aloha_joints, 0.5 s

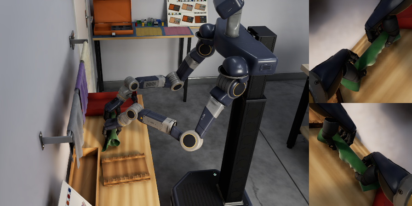R joints 21 36 -47 74 26 -56 3, 612 -80 38, 8 9 -99, 92 37 11, 15, tips 19 32 123, 20 66 126, 3 58 126, -13 54 122, -28 55 109. L joints 20 42 -58 72 27 -53 15, 613 39 39, 9 -9 -99, -92 37 -11, 15, tips 20 -32 123, 20 -67 126, 3 -58 126, -13 -54 122, -27 -55 109. Torso joints 594. Base. Camera 557 1322 1057, -11 -83 -54, -99 12 1
[0.350, 0.730, -1.016, 1.263, 0.470, -0.926, 0.270, 0.16, 0.020, -0.032, 0.123, 0.020, -0.067, 0.126, 0.003, -0.058, 0.126, -0.013, -0.054, 0.122, -0.027, -0.055, 0.109, 0.366, 0.629, -0.815, 1.299, 0.459, -0.984, 0.060, 0.15, 0.019, 0.032, 0.123, 0.020, 0.066, 0.126, 0.003, 0.058, 0.126, -0.013, 0.054, 0.122, -0.028, 0.055, 0.109, 0.594, 0.000, 0.000, 0.000]

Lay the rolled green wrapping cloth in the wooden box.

[0.372, 0.748, -1.014, 1.345, 0.469, -0.998, 0.320, 0.01, 0.018, -0.059, 0.112, 0.020, -0.046, 0.119, 0.004, -0.046, 0.121, -0.012, -0.053, 0.121, -0.027, -0.055, 0.109, 0.377, 0.638, -0.797, 1.384, 0.449, -1.062, 0.103, 0.00, 0.019, 0.059, 0.112, 0.020, 0.046, 0.119, 0.005, 0.045, 0.121, -0.013, 0.052, 0.121, -0.028, 0.055, 0.109, 0.594, 0.000, 0.000, 0.000]
